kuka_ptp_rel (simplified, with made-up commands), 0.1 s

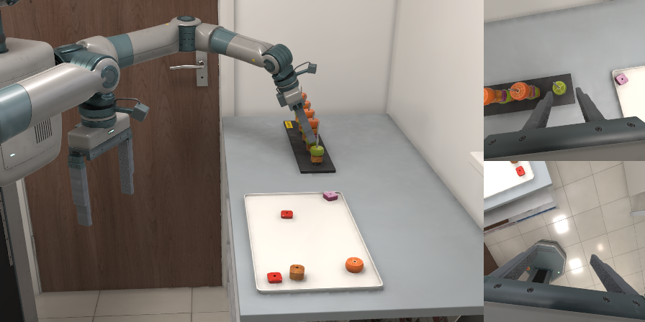R joints 107 44 -87 121 -72 96 -101, 485 -191 1076, 0 0 -100, 0 -100 0, 128. L joints 102 77 -107 94 -105 68 48, 625 637 939, 36 19 -91, 46 -89 0, 56. Torso joints 673. Base. Camera 1161 -1058 1644, -37 83 -41, 91 41 0

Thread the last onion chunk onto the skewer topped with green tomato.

R: PTP_REL {A1 0.02, A2 -0.03, A3 0.00, A4 0.01, A5 0.01, A6 0.00, A7 0.05}
L: PTP_REL {A1 -0.54, A2 -0.53, A3 0.44, A4 0.17, A5 0.65, A6 -1.11, A7 -2.50}
